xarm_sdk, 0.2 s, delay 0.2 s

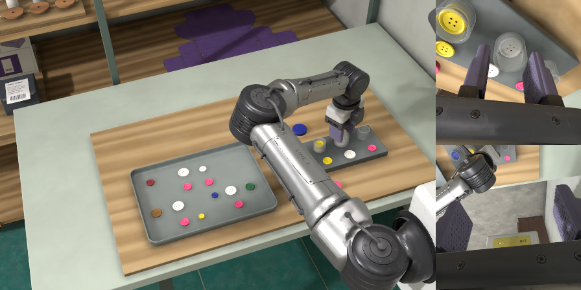R 581 -75 1285, 0 0 -100, 0 -100 0, 94. L 529 15 898, 0 0 -100, 43 -91 0, 40. Base. Camera -402 622 1949, 68 -19 -71, -32 -95 -5
right.set_servo_cartesian([581.3, -75.3, 1285.1, 180.0, 0.0, 0.0])
right.set_gripper_position(850)
left.set_servo_cartesian([529.1, 14.8, 897.8, -180.0, 0.1, 25.2])
left.set_gripper_position(357)
base.move(0.0, 0.0, 0.0)

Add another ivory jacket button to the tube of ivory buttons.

right.set_servo_cartesian([581.4, -74.9, 1285.2, 180.0, 0.0, 0.0])
left.set_servo_cartesian([521.2, 82.3, 911.2, -180.1, 0.0, 18.6])
